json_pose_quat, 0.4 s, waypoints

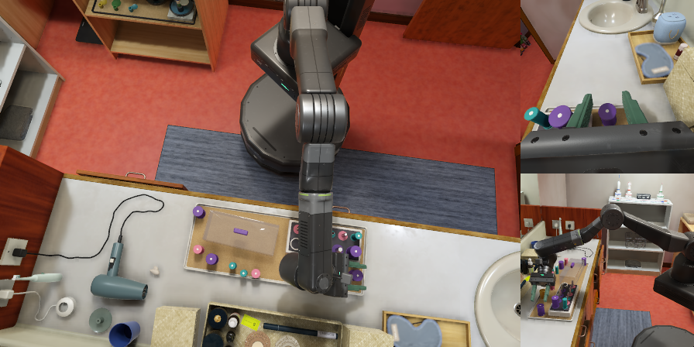R 431 640 92, -57 63 -53, 74 67 -1, 46. Camera 621 437 1073, -18 -21 -96, -74 67 0
{"arm": {"position": [0.431, 0.640, 0.092], "rotation": [0.443, -0.357, -0.799, -0.194], "gripper": 0.046}}

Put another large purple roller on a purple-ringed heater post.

{"arm": {"position": [0.433, 0.642, 0.079], "rotation": [0.441, -0.353, -0.801, -0.197]}}
